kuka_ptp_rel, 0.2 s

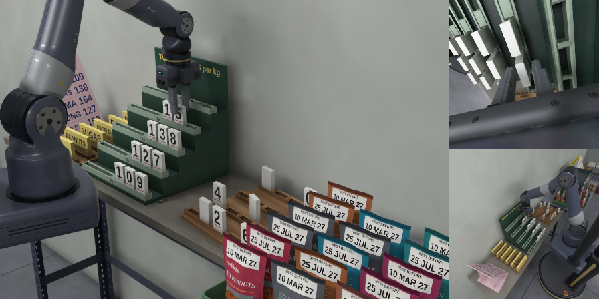R joints -22 31 90 0 60 -85, 464 163 201, 0 0 -100, 96 28 0, 27. Torso joints 498. Base. Camera -165 -1448 762, 40 84 -37, 90 -43 -2

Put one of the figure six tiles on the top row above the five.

PTP_REL {A1 0.27, A2 -0.88, A3 -0.37, A4 0.00, A5 1.25, A6 -0.27}
